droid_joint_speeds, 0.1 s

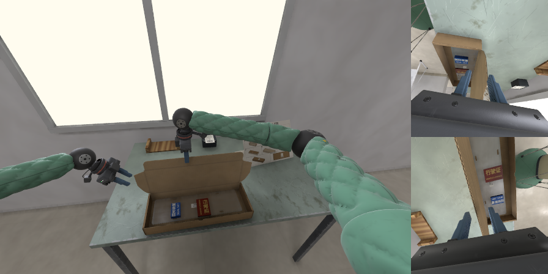R joints 76 29 -77 108 78 -98 -14, 712 5 1169, 2 0 -100, -100 -2 -2, 40. L joints 74 70 -89 114 102 -50 -56, 687 294 1082, 12 -57 -81, 99 2 14, 38. Torso joints 871. Base. Camera 153 -8 1650, 83 -12 -55, -14 -99 0

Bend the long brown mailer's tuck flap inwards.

[-0.11, 0.00, -0.07, -0.02, -0.13, 0.09, -0.02, 0.80, 0.00, 0.00, 0.00, 0.00, 0.00, 0.00, 0.00, 0.66, 0.000, 0.000, 0.000, 0.00]
